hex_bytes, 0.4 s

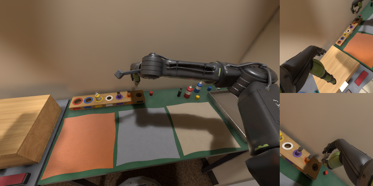R -21 356 445, -7 97 24, -29 -25 92, 15, tips 15 30 124, 24 60 125, 6 60 125, -10 43 56, -22 42 51. L -486 182 151, 0 100 -1, -21 -1 -98, 96, tips 15 12 123, 21 -106 124, 4 -106 125, -13 -107 122, -28 -104 102. Base. Head -8 45. Camera 494, 0 71 71, 100 0 0

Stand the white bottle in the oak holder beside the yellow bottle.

B418868217F584B6F3FF2800800800800800800800800800800800800800800800800800800800800800000800800800800800800800800800800800800800800800800800800800800
